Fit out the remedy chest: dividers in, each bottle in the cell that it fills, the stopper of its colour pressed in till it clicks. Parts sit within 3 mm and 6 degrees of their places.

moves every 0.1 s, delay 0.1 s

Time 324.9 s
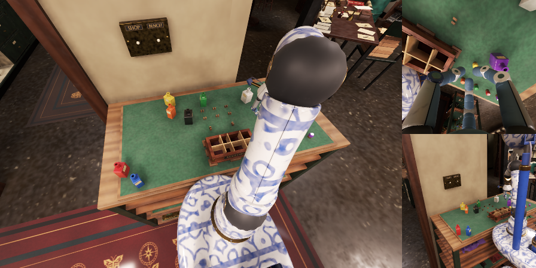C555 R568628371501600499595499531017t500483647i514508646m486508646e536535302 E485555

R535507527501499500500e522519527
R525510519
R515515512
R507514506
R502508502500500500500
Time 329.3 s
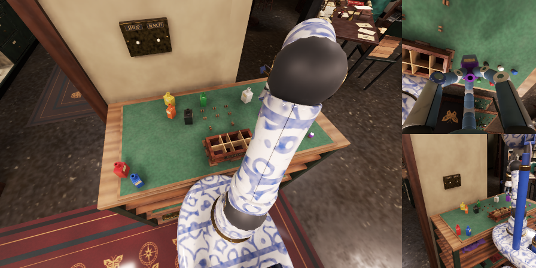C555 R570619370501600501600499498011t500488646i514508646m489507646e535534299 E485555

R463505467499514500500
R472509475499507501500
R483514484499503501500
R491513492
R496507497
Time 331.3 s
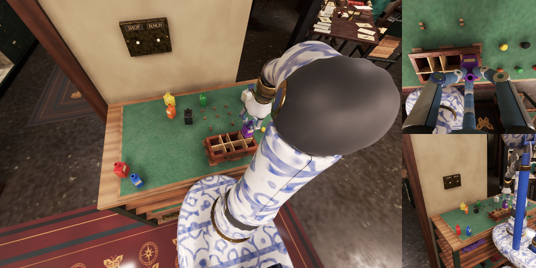C555 R551628352499600507594503467011t500488646i514508646m489506645e530529278 E485555

R499507497
R500508499501500500500
R501511501
R501513501
R501515500
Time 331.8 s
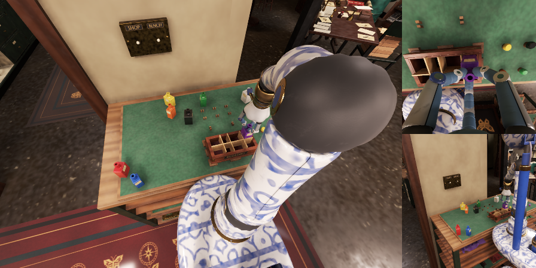C555 R550632352499600508594504467011t500488646i514508646m489506645e530529279 E485555

R500515500
R500511500
R500507500
R500504499
R500502500
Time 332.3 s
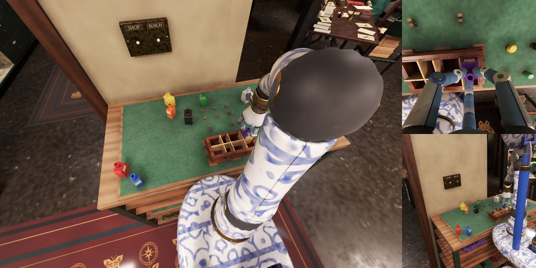C555 R550638352499600508594504467011t500488646i514508646m489506645e531530283 E485555

Rt501511495m512494494
hold
hold
Rt501506497i492495496m506497497
Rt500500499i499500500m500500499
Rt500499500i501500500m499500500
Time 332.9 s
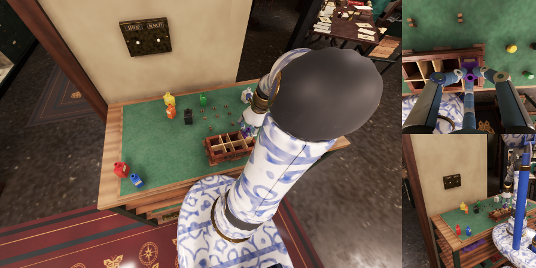C555 R550638352499600508594504467011t500488646i514508646m489507646e531530283 E485555

Rt500498500i501501500m499501500
Rt500498500i501501500m498501500
Rt500497500i502501500m497501500
Rt500494500i504502499m495502500
Ri504503499
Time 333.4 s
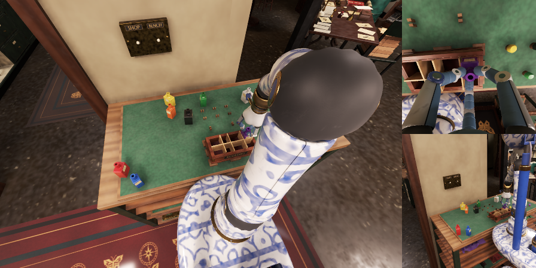C555 R550638352499600508594504467018t500484646i517510647m487508646e531530283 E485555

Ri502501500m497502501
Ri500500501m498501501
R500496500i498499501
R499485500
R491480504
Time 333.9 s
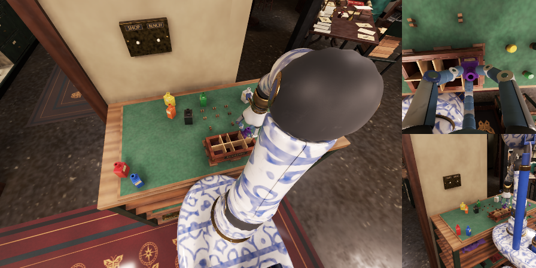C555 R550637352499600508594504467026t500479647i519511647m483510647e531530283 E485555

R476482511500499500500
R462488518499497500500
R452493522499495500500
R447497524499494500500
R445500525498492501500
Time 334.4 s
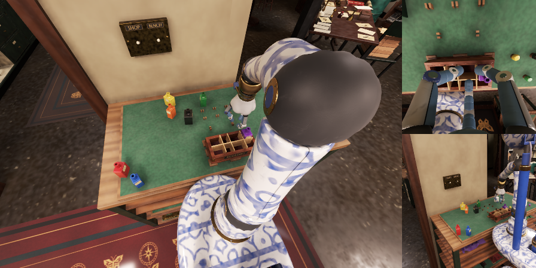C555 R535628359499600507596503471025t500479647i518511647m482510647e528530282 E485555

R444501526498491501500
R443501527499491500500
R444501526499491500500
R444502526499490500500
R443502526499490500500
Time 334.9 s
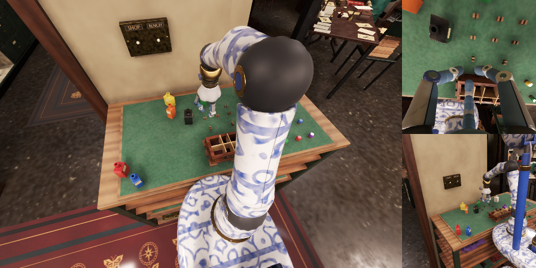C555 R504628373500600503599501487025t500479647i518511647m482510647e521534298 E485555

R443502526498491500500
R445502526499492500500
R448504525500493501500
R454505521500495501500e480524528
R462506518
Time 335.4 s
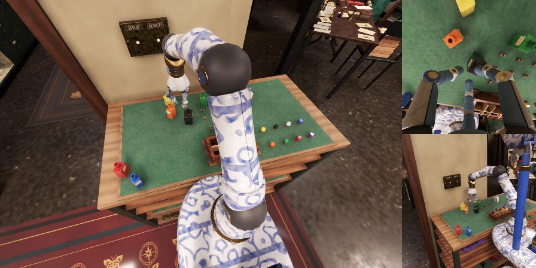C555 R474628387500600500600500503025t500479647i518511647m482510647e508545317 E485555

R473509514
R483514509
R491513504
R497507501
R500502500
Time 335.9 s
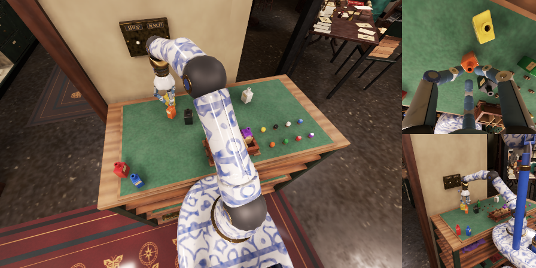C555 R460633394500600500600500505025t500479647i518511647m482510647e501555325 E485555

hold
hold
hold
R503508500500499500500t500498500i502501500m498501500
R504516499500498500500
R503518499
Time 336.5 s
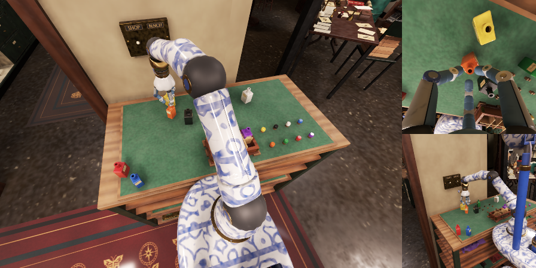C555 R460635394500600500600500505026t500479647i518511647m482510647e501555326 E485555

R501516500
R501510500
hold
hold
hold
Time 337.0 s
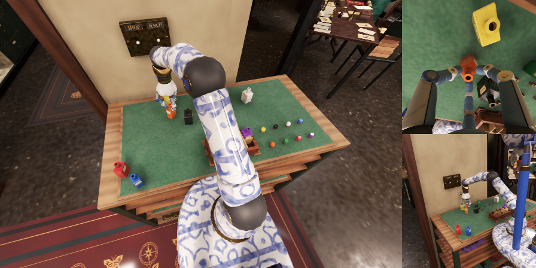C555 R461641394500600500600500507029t500477647i520512647m481511647e501556327 E485555

hold
Rt500505500i495497500m505498500
hold
Rt500505500i495497500m505497500
Rt500505500i495497500m505497500
Rt500505500i495497500m505497500
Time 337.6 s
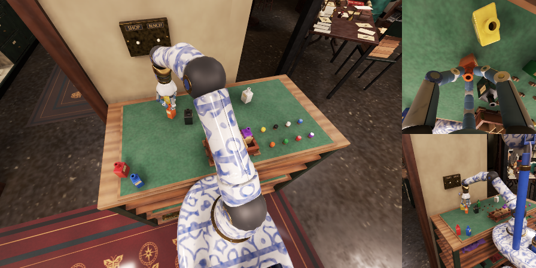C555 R461641394500600500600500506019t500482647i515509647m485509647e501556326 E485555

R500501500t500505500i495497500m505497500
Rt500501499i498499499m502499499
Rt500505497i493495495m507496495
Rt500510495i487492492m513492492
Rt500513493i484491490m516491490
R500495500t500513494m515491491
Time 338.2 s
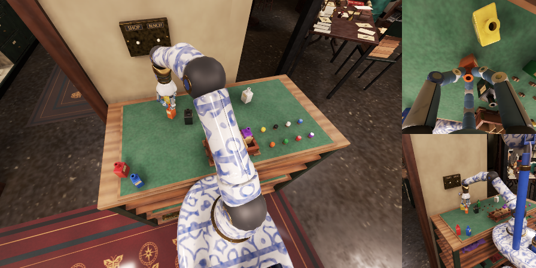C555 R461641394500600500600500506013t500485647i512507647m488507646e501556326 E485555

R500485500
R501476499t500512494
R502470499i486491491
R504468498500498500500
R506468495500497500500
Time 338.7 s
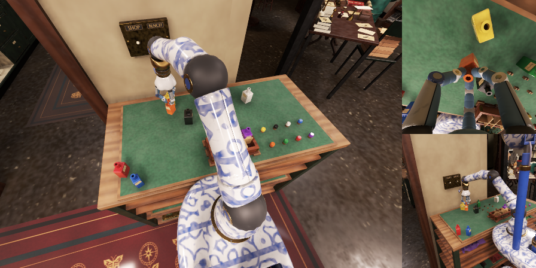C555 R461631393500600500600500506011t500485646i511507646m489507646e502553324 E485555

R513470490500495501500
R523473485500492502500
R534481478500489503500
R543491471501485503500i486491492m513490492
R549498468501483504500
